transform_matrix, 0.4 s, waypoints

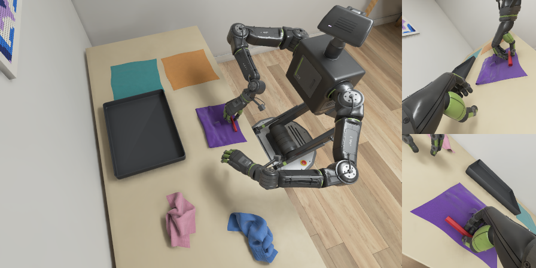R 468 8 796, 1 1 -100, 100 1 1, 10, tips 16 33 124, 21 59 125, 4 58 125, -13 55 122, -27 56 109. L 574 239 844, 18 -39 -90, -39 81 -43, 32, tips 15 -24 125, 21 -70 126, 4 -70 125, -13 -71 122, -28 -73 109. Base. Camera 861 637 1835, -17 -49 -85, -95 32 0
right matrix: -0.015 1.000 0.006 0.468 1.000 0.015 0.007 0.008 0.007 0.006 -1.000 0.796; gripper: 0.010; thumb: 0.016 0.033 0.124; index: 0.021 0.059 0.125; middle: 0.004 0.058 0.125; ring: -0.013 0.055 0.122; little: -0.027 0.056 0.109
left matrix: -0.901 -0.394 0.184 0.574 -0.435 0.814 -0.386 0.239 0.003 -0.427 -0.904 0.844; gripper: 0.032; thumb: 0.015 -0.024 0.125; index: 0.021 -0.070 0.126; middle: 0.004 -0.070 0.125; ring: -0.013 -0.071 0.122; little: -0.028 -0.073 0.109
base: 0.000 0.000 0.000

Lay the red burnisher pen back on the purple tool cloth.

right matrix: -0.015 1.000 0.006 0.467 1.000 0.015 0.008 0.008 0.008 0.006 -1.000 0.798; gripper: 0.000; thumb: 0.016 0.042 0.121; index: 0.021 0.054 0.124; middle: 0.004 0.056 0.124; ring: -0.012 0.054 0.121; little: -0.027 0.055 0.109
left matrix: -0.901 -0.394 0.184 0.573 -0.435 0.814 -0.386 0.239 0.002 -0.427 -0.904 0.844; thumb: 0.015 -0.023 0.125; little: -0.028 -0.072 0.109
